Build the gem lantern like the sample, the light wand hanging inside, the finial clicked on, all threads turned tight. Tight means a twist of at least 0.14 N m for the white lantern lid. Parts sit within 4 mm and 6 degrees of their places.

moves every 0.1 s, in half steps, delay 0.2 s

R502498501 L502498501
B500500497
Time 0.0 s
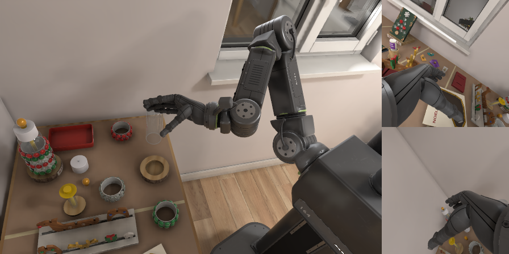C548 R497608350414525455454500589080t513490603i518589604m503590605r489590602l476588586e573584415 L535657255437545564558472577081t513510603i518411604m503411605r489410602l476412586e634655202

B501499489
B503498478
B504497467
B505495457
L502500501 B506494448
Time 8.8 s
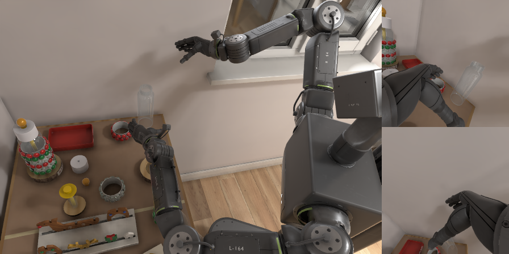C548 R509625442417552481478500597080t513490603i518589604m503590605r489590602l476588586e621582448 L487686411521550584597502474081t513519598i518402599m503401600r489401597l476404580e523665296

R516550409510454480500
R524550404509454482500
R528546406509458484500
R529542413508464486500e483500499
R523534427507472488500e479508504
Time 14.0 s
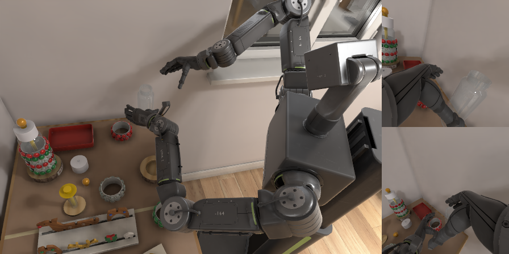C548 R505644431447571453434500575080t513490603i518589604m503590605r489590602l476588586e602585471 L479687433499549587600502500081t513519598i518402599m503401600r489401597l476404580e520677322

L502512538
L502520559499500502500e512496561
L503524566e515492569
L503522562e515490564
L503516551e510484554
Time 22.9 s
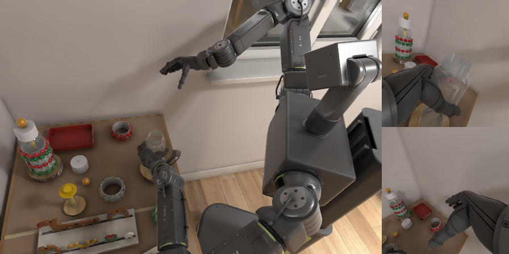C548 R505644431447571453434500575080t513490603i518589604m503590605r489590602l476588586e602585471 L496691390521549584597502474068t513502604i518421605m504420605r490420602l477423591e524664273

L487474438t500506497l499493495
L486476434t500501499
L491480423499498502500t500502499i500497498m500497498r500497498l500497498
L498486410497494503500
L516504398493490506500
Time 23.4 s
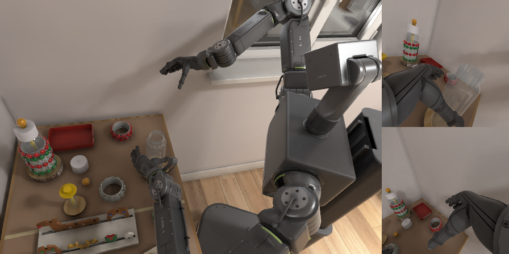C548 R505644431447571453434500575080t513490603i518589604m503590605r489590602l476588586e602585471 L494687378521549584597502475081t513517600i518405601m504405602r490405599l476407582e527657264

L534522391491484507500
L549538391490482509500
L557550394488480508500
L561558400488478508500
L561562404488478508500
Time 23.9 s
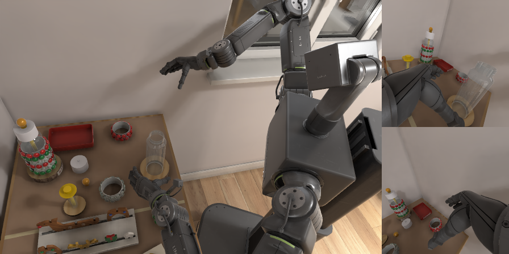C548 R505644431447571453434500575080t513490603i518589604m503590605r489590602l476588586e602585471 L497688357512554583598505483081t513519599i518403600m504402601r490402598l477405581e542652249

L558562416489482506500
L552558431491486505500
L541550452494490504500
L529540471495492502500
L519526486
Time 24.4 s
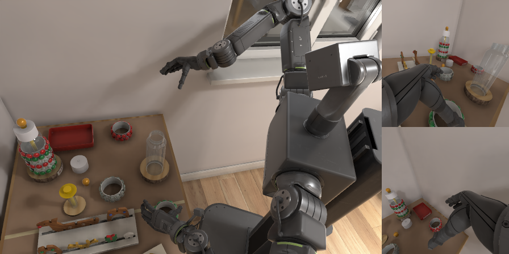C548 R505643431447571453434500575080t513490603i518589604m503590605r489590602l476588586e602585471 L508701338497561579599510497081t513519599i518403600m504402601r490402598l477405581e557645240

L510516496
hold
hold
hold
hold
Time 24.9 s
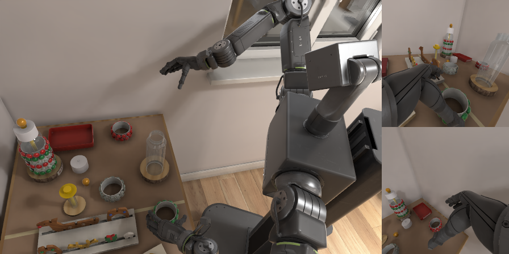C548 R504644431447571453434500575080t513490603i518589604m503590605r489590602l476588586e602585471 L512707334493563578599510500081t513519599i518403600m504402601r490402598l477405581e558645239

L502514512
L503530523
L504542532
L503546534
L502542531
L503538525
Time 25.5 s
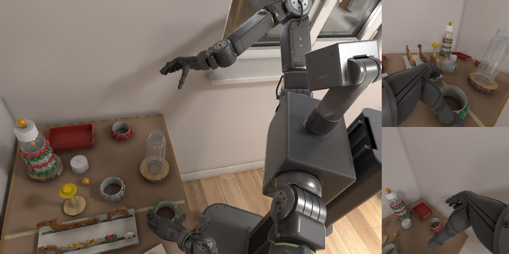C548 R505644431447571453434500575080t513490603i518589604m503590605r489590602l476588586e602585471 L512710336493563578599510500081t513519599i518403600m504402601r490402598l477405581e557651241

L501528518
L501522513
L501512509
hold
hold
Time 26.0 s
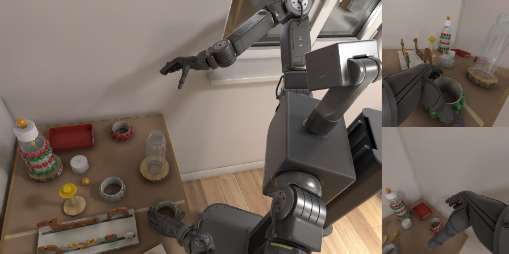C548 R505644431447571453434500575080t513490603i518589604m503590605r489590602l476588586e602585471 L512718342493563578599510500081t513519599i518403600m504402601r490402598l477405581e556661244

Lt500496502i500504502m500503502r500503502l500508506
Lt500491505i500509505m500509505r500509504l500509506
Lt500488505i500512505m500512504r500512504l500508505
Lt500487504i500512504m500512503r500512503l500504502
Lt500496501i500502500m500499499r500503501l500501501
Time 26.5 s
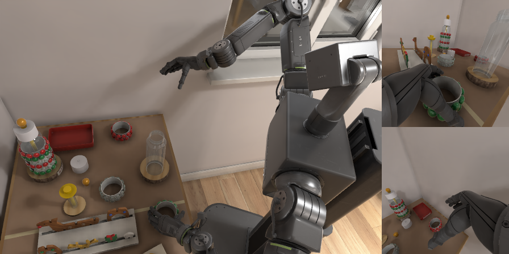C548 R505644431447571453434500575080t513490603i518589604m503590605r489590602l476588586e602585471 L512720343493563578599510500081t512517600i518404601m504403602r490403599l477409584e556662245

Lt500492503i499502501m500499500r500502501
Lt500489503i499503501m500499500r500502501
Lt500490503i499505502m500501500
Lt500492502i499507502m500503500
hold
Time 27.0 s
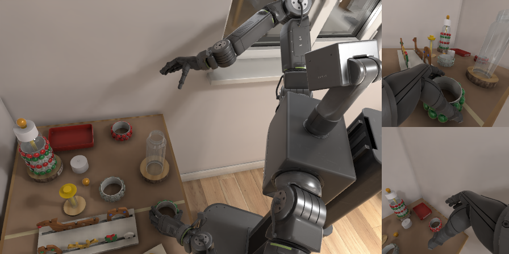C548 R505644431447571453434500575080t513490603i518589604m503590605r489590602l476588586e602585471 L512719343493563578599511500081t513510603i518409603m504409604r489410601l477414587e556662245

Lt499493502r501504501
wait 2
L503486499
L500470500
L493442501
L483420504502500501500
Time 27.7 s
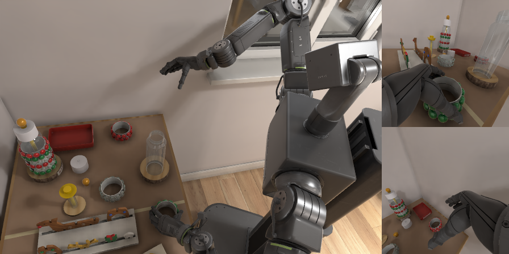C548 R505644431447571453434500575080t513490603i518589604m503590605r489590602l476588586e602585471 L512718343493563578599510500081t512512603i518409603m504409604r489410602l477415587e556661245

L459404509
L436398515504502500500
L417398524
L409400532506500500500
L413400544506500500500
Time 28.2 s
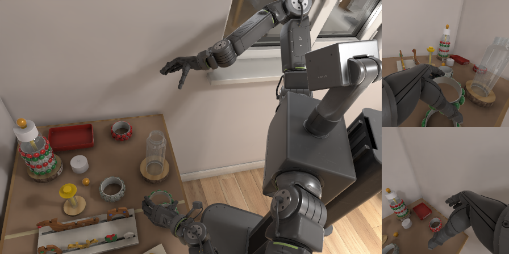C548 R505643431447571453434500575080t513490603i518589604m503590605r489590602l476588586e602585471 L504701344494562578599510500081t512512603i518409603m504409604r489410602l477415587e553654243

L419400555506500500500e435500538
L432400570506500500500e426504549
L449402581506500500500e422506559
L476406594506500500500e421510567
L501412602
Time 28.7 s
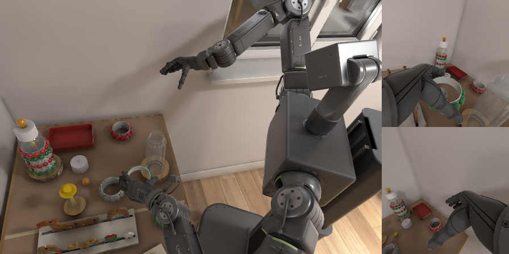C548 R504644431447571453434500575080t513490603i518589604m503590605r489590602l476588586e602585471 L486681355494559581599510500081t512512603i518409603m504409604r489410602l477415587e542653249

L529424607504500502500
L551436607506500502500
L564456598
L568474582504500500500e456524581
L557492560
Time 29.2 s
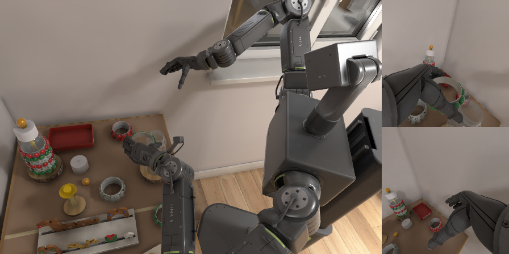C548 R504644431447571453434500575080t513490603i518589604m503590605r489590602l476588586e602585471 L487665375494556582599510500081t512512603i518409603m504409604r489410602l477415587e526656265

L544506540503502499500
L526510521
L514510508
L506504500502500501500
hold
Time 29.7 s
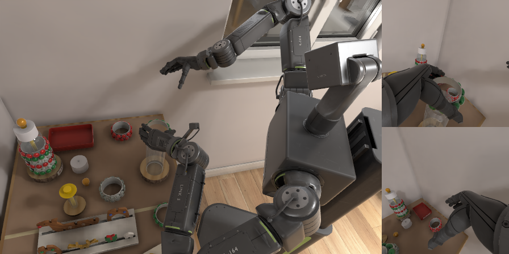C548 R505644431447571453434500575080t513490603i518589604m503590605r489590602l476588586e602585471 L498663388494555584599510500081t512511603i518409603m504409604r489410602l477415587e520661278

L503500499
Li499505502m500503501r501502501
hold
hold
L496520498494500500500t500493502i499506502r501500500
L494542498489500500500
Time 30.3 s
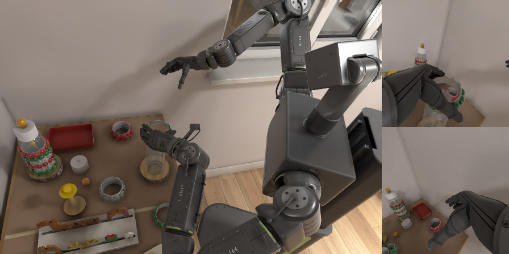C548 R505644431447571453434500575080t513490603i518589604m503590605r489590602l476588586e602585471 L498664388494554584599510500081t512511603i518409603m503409604r489410602l477415587e520662278

L494566498
L496580498e517532496
L500588500497500501500e522538494
L501592498e524540495
L503592499e528544496
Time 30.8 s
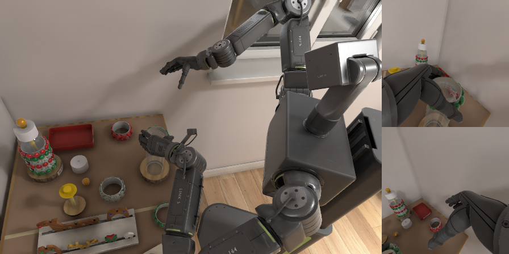C548 R505644431447571453434500575080t513490603i518589604m503590605r489590602l476588586e602585471 L497674388494558582599510500081t512510603i518409603m503409605r490409602l477415587e522665278

L503592499e527542498
L501594498
L500596500
L500594500
L503592499e527540507
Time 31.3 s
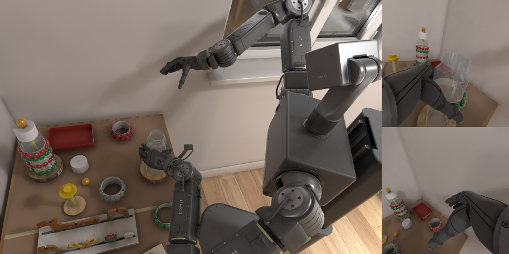C548 R505643431447571453434500575080t513490603i518589604m503590605r489590602l476588586e602585471 L497693388494558581599511500081t513511603i517411604m503410605r490409602l477415587e527674277

L503584499e525534508
L503574499e522530509
L502558501t498493502i499503501r499501500e518524509
L500542500
L500526500i500503501r499502501
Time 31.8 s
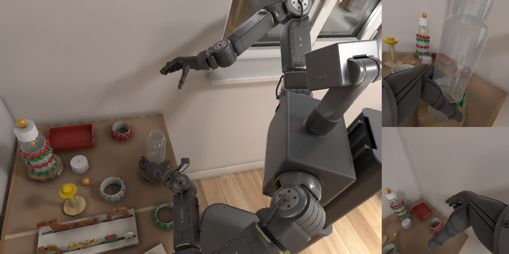C548 R505643431447571453434500575080t513490603i518589604m503590605r489590602l476588586e602585471 L497712388494558581599511499081t513511603i517411604m503410605r490409602l477415587e533682278

L499514502
hold
hold
hold
L500500500500500500500t499492502l497501501
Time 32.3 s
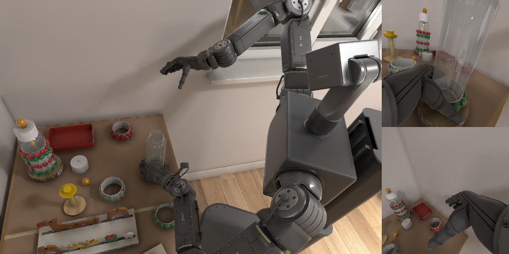C548 R505643431447571453434500575080t513490603i518589604m503590605r489590602l476588586e602585471 L497717388494558581599511499081t512512603i517410604m504410605r490410602l478414587e535684279

hold
hold
hold
L503498499500500500500
hold
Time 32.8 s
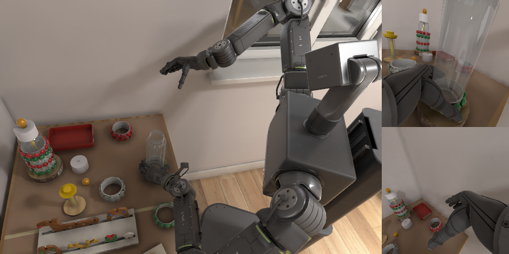C548 R505644431447571453434500575080t513490603i518589604m503590605r489590602l476588586e602585471 L497717388493558581599512499081t512510603i517410604m504410605r490411602l478415587e535684279

hold
L500500500t501494502m501503501r499501500
L503498499500500500500
hold
hold
hold
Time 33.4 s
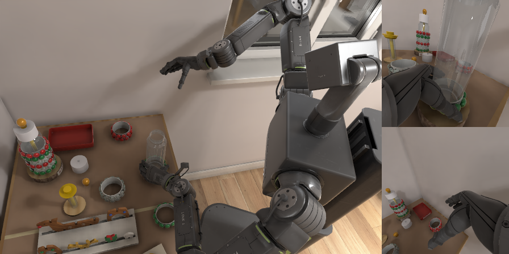C548 R505644431447571453434500575080t513490603i518589604m503590605r489590602l476588586e602585471 L497717388493559581599512499081t512510603i517411604m504410605r490411602l477415587e535684279

hold
L499504502501500498500t500497501i500501500m500502500
L499506502502500496500t500499500i500501500m500501500l500501500
L499506502t500501500i500499500m500499500r500499500l500499500
L499506502502498496500t500501499i500498499m500498499r499498500l499499499
Lt500503499i500498499m500497499r498497499l498498499
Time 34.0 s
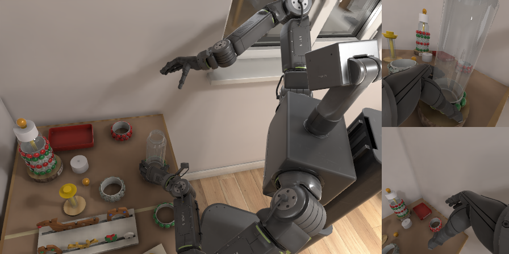C548 R505643431447571453434500575080t513490603i518589604m503590605r489590602l476588586e602585471 L497717388494558581599512499081t513510603i517410604m504409605r490411602l478415587e535684279

L500502500t500503499i500497498m500497498r498497498l498498499
L501494492t500507496i500494495m500495496r498492496l497491494
L502480484t500507496i500491493m500496497r498493496l499494496
L501464470t500504497r498492496l499493495
L502452458i500498499r499497498l500498498
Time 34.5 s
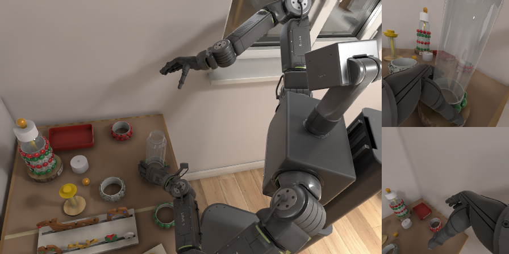C548 R504644431447571453434500575080t513490603i518589604m503590605r489590602l476588586e602585471 L497717387494558581599511500081t513516601i517405601m504405602r490405599l477408583e535685279

L501446451i500502502r501500500
L497444449500500500500t500499501i500497499m499500500r500501501
L478448439500488500500t500501500i500502501m499499500e498452454
L455456430498476499500t500501500
L435472428498464499500t500500499
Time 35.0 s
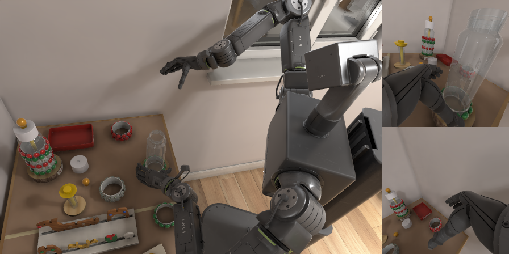C548 R505644431447571453434500575080t513490603i518589604m503590605r489590602l476588586e602585471 L497708379494558581599511500081t513518599i517402599m504403601r490401597l477405580e535678270

L420486430496458498500
L414500436496454498500
L410508441496452498500
L414514452498456499500t501500500e489510521
L420518458498462499500e485510526
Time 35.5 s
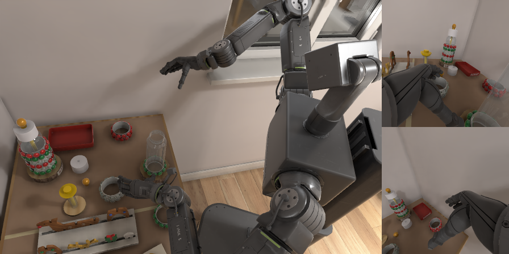C548 R505643431447571453434500575080t513490603i518589604m503590605r489590602l476588586e602585471 L481703364473560575596510527081t513518598i517403599m503402601r489401598l476405580e535672265

L436520471498470499500
L452520480498478499500
L471514490t499501500
L486508497
L496502500499496502500
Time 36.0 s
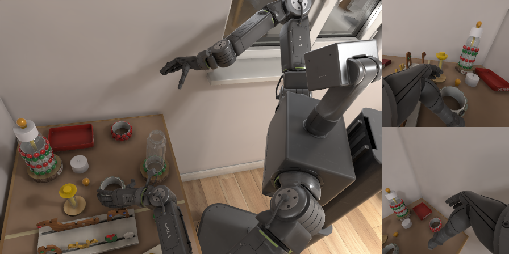C548 R504644431447571453434500575080t513490603i518589604m503590605r489590602l476588586e602585471 L465707356457561566587509548081t514518598i517403599m503402601r489401598l476405580e533675269

hold
L502500501
L502500501500500500500
hold
hold
L497512507
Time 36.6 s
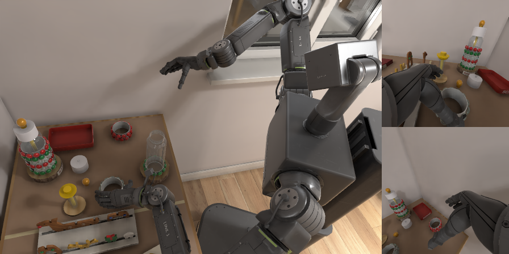C548 R505644431447571453434500575080t513490603i518589604m503590605r489590602l476588586e602585471 L464708356455561565586510550081t513519599i517403599m503402601r489401598l476405580e533676271

L492528518
L489538526
L489540526
L491538522
L491534518e495514528
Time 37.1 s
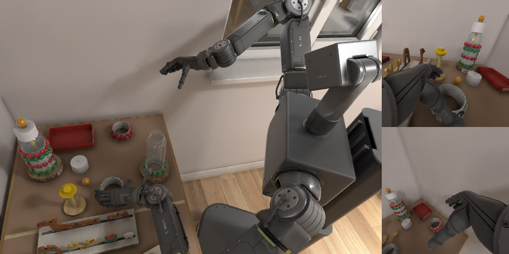C548 R505644431447571453434500575080t513490603i518589604m503590605r489590602l476588586e602585471 L463713359455561565586510550081t513519599i517403599m503402601r489401598l476405580e533678274

L494526515
L495518511
L497510507
L499504502
hold
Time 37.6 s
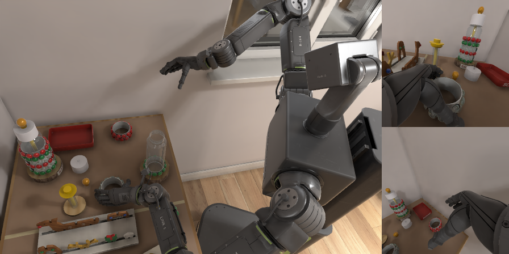C548 R505644431447571453434500575080t513490603i518589604m503590605r489590602l476588586e602585471 L461719363455561565586510550081t513519599i517403599m503402601r489401598l476405580e532681279

Lt500498501i501501501m500504502r500504502l500504503
Lt500492504i501506504m500509504r500510504l500508506
Lt500489506i500510506m500513504r500513504l500510507
Li500511505m500512503r500512503l500509506
Lt500496502i500506502m500499500r500505501l500503502
Lt500496501i500501500m500499500r501502501
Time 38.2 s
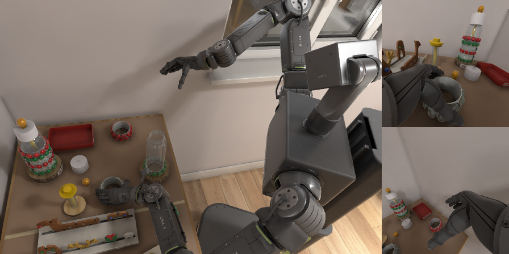C548 R505644431447571453434500575080t513490603i518589604m503590605r489590602l476588586e602585471 L461719363455561565586510550081t512513602i518408603m503410604r489410601l476412585e532682280

Lt499490502i499501500m500499500
Lt499489502i499502501m500502500
Lt499491502i499505502m500503501l499500500
Lt500491503i499511504m500509501r500504501l500504502
hold
